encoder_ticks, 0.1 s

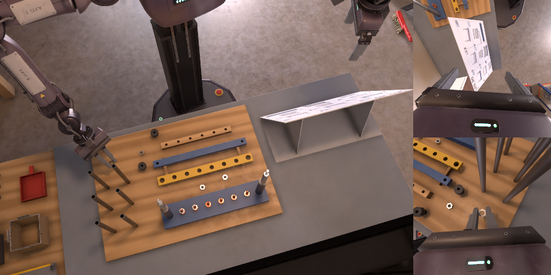R joints 43 97 -111 105 10 4 -112, 312 -446 73, 53 22 -82, 38 -93 0, 16. L joints 156 39 -147 102 -76 44 -167, 463 298 475, 0 0 -100, -86 50 0, 110. Torso joints 862. Base. Camera 831 -284 1216, -36 15 -92, 45 89 -3
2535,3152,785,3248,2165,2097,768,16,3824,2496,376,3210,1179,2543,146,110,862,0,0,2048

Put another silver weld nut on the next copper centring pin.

2544,3126,809,3327,2148,1962,816,0,3823,2494,377,3208,1179,2544,146,110,862,0,0,2048
